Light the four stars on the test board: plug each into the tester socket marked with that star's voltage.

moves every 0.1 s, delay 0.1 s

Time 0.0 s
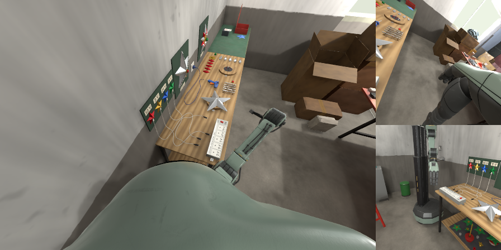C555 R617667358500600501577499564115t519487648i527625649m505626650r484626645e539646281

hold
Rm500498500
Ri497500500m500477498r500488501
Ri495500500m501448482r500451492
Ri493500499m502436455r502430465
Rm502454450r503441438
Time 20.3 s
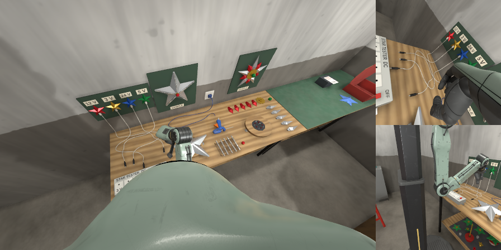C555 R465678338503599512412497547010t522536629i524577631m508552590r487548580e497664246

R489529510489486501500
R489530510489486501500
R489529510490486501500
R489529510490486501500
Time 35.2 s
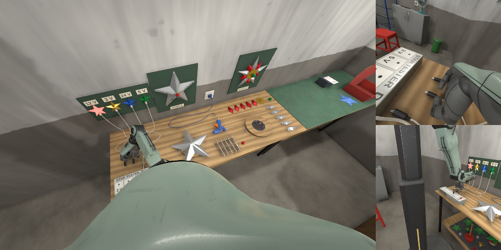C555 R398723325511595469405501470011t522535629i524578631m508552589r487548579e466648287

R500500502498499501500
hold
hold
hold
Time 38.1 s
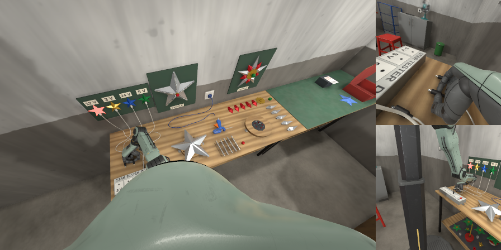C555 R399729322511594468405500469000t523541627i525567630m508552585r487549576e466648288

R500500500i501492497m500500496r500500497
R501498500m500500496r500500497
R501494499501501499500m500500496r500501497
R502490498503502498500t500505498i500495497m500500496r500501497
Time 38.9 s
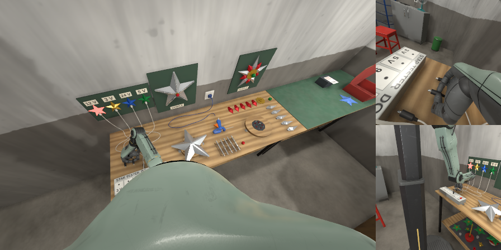C555 R402721320515597480403510478001t522540628i525567631m508554576r487550568e472655276

R509482490511507495500t501506498r500501499
R510480489512508495500t501507497i501493496
R511478488513509495500t501508497
R512478487513509494500i502492496
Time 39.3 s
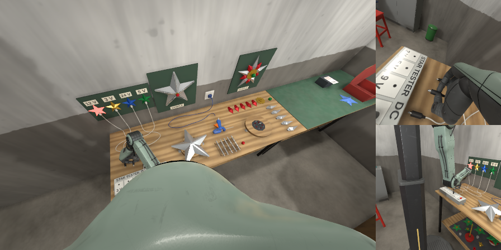C555 R407711316520598497402520493000t522541628i525566631m508554576r487551567e480661262

R513478487514509494500t501509497i502491496
R514479488514509494500
R515479487514509494500
R516481487514509494500
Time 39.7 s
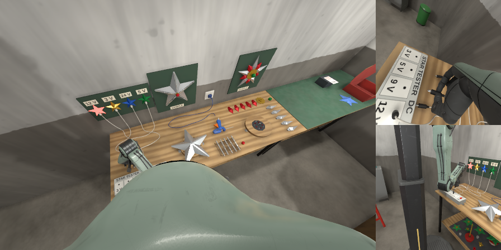C555 R413703311528595512404527510000t522541629i525566631m508554576r487551567e487663251

R516483487515509494500
R517484488515509495500
R518485489514509495500
R519487489514510494500
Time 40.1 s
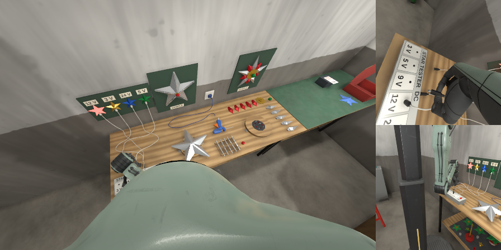C555 R422695306539587530410529532000t522541629i525566631m508554576r487551567e496664243

R519489490515510494500
R520491491515509495500
R520493492515509495500
R520497494515509495500
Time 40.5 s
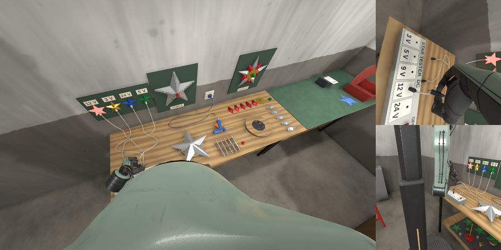C555 R431690303550576542418525551000t522541629i525566631m508554576r487551567e504664239

R519500495515509494500
R518503496515509494500
R517505497515509495500
R516508499515509495500
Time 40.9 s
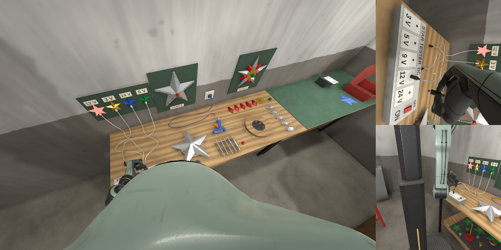C555 R439691302560563550427518565000t522541629i525566631m508554576r487551567e510663239

R514511500515509495500
R511514500515508495500
R508516501515508495500
R505518502514508495500
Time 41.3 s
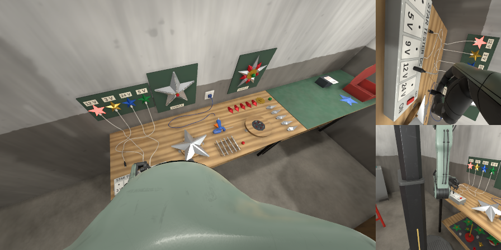C555 R445697302572544554438505578000t522541629i525566631m508554576r487551567e510663240

R502520502513507495500
R501520501510505497500t502509496
R501519501507503498500t501510496i501490495
R500515501
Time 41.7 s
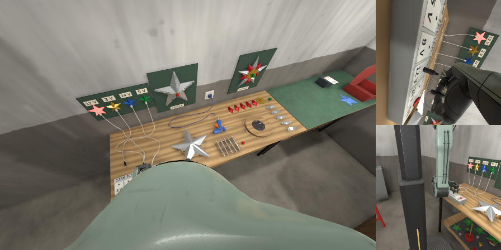C555 R446704303577533554444497582000t522541629i525566631m508554576r487551567e504664241

R500510500
R500505500t501509496i502491495r500501500
Rt501506498i501494497m500501499
R501500500500500500500t501505498i501495497
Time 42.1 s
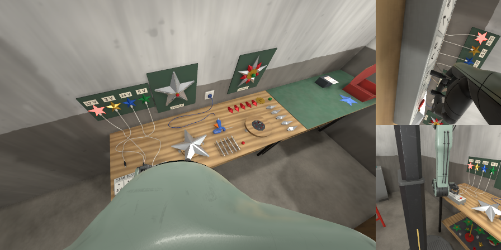C555 R445707303577533554444496583000t522541629i525566631m508554576r487552567e503664241

R501500500m500500501
Rr500499501
R500501500t501506498i501494497
R499503501501500501500
R499505502m500500499r500500499
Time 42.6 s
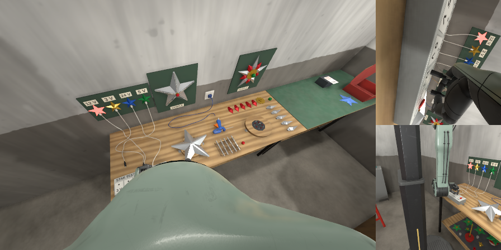C555 R445707303577533555444495582000t522541629i525566631m508554577r487551568e503664241

R500506501501500501500
R500506500
R500505500
R500505500t502507497
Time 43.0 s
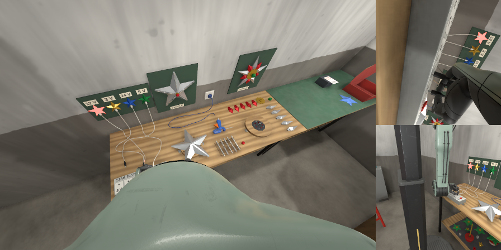C555 R445709304577533555444494582000t521541629i525566632m508554576r487551567e502664242

Rt502508497i501492496
Rt503509496i502491495
Ri502490495
Rt503511495i502489494
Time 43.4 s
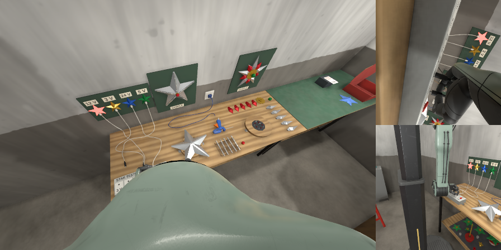C555 R445710303577533555444494582000t520541629i525566631m508554576r487551567e502664242

hold
hold
R501503500t504514493i503486492r500500501
R501504500t505522488i505480486m500500501
R501507500t506525485i506476483
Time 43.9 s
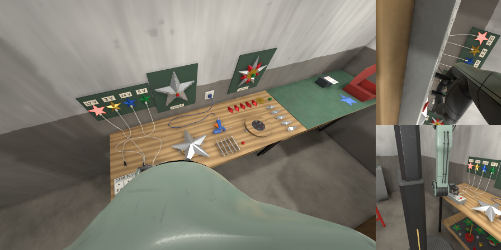C555 R445710303577533555444494582000t520542629i525566631m508554576r487551568e502664242

R502509501t506525485
R502511501r500500499
R503513500m500500499
hold
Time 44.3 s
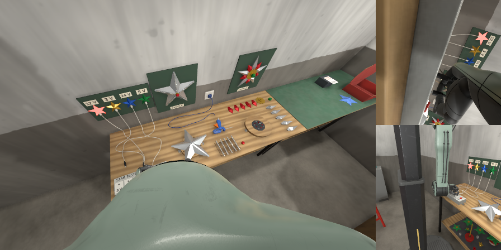C555 R445712304577533555444493582000t516543628i525566631m508554577r487551568e501664242

hold
hold
R502506501t509524486
R501504501t508520489i504480486m500500502r500500502
R500502501t507508496i502494494m500499507r500499506
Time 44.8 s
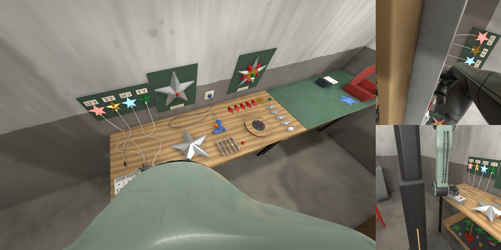C555 R445712303577534555444494582000t517543628i525566631m508554577r487551568e501664242

R499499501t505496501i499508499m500499510r500499506
R497496499t505493502i498511500m500501509r500497509
R494494497t505492502i498512501m500500507r500498508
R492490494498498500500t503494500i499506500m500500503
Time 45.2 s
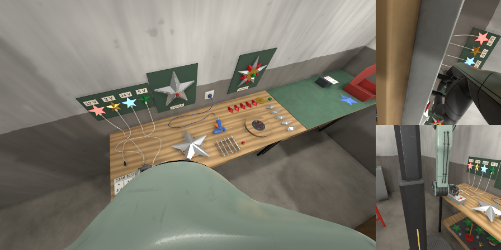C555 R444711302577533555444494582009t522537629i524576631m508553587r487548578e501664241

R492486490495496501500t501499500i500501500m500499502r500500502
R494480486492493503500t499501499
R496475484490490504500
R496474484488488503500
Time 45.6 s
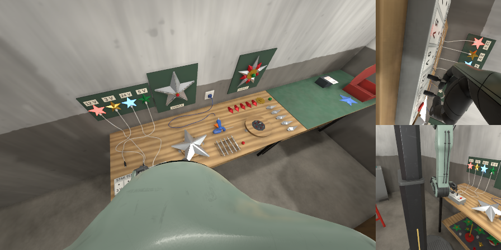C555 R441701296567544559433502574010t522535628i524577631m508552589r487548580e508664242

R493475487487488503500
R488478491486489503500
R484483495486489502500
R482489499485489502500
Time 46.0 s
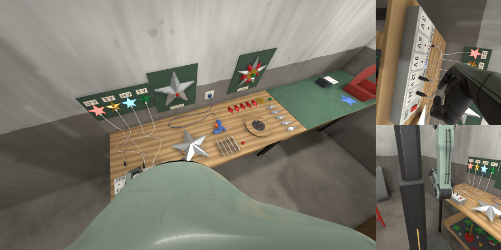C555 R434693292555559559421514559010t522536628i524577631m508552589r487548580e513663242

R480495502485489502500
R479499505485490503500
R479503508485490503500
R479507510484489502500
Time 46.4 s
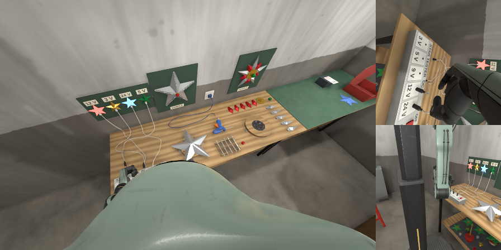C555 R426694294545572552413522544010t522536628i524577631m508552589r487548580e509664240

R478510511484489502500
R478511513485490503500
R478512514485490504500
R478514514485489504500
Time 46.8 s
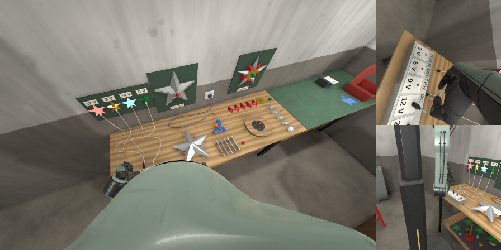C555 R416699299535585540407527524010t522536628i524577631m508552589r487548580e500664241

R478514515485489504500
R478515516484489504500
R478515517484489503500
R478516517485489503500
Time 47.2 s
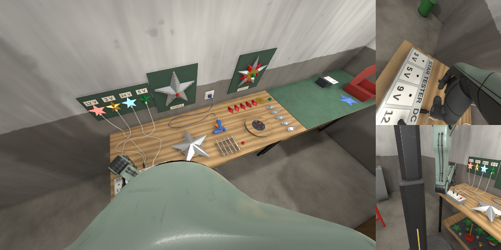C555 R404707306525594522403526498010t522536628i524577631m508552589r487548580e488664248

R479516517485490504500
R479516516485490504500
R480516516485489503500
R481515516486490503500
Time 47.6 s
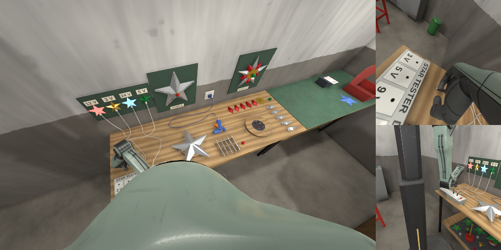C555 R396714312519598505404520479010t522536628i524577631m508552589r487548580e475660262

R482514515487491504500
R484512513489492503500
R487511512490493503500
R488510511491494503500
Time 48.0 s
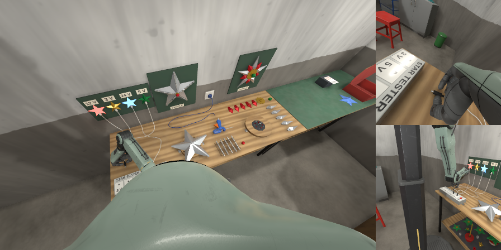C555 R388720318515598488408509463010t522536628i524577631m508552589r487548580e465653277

R489509509492495503500
R490507508492495502500
R492506506493495502500
R494503505495497502500
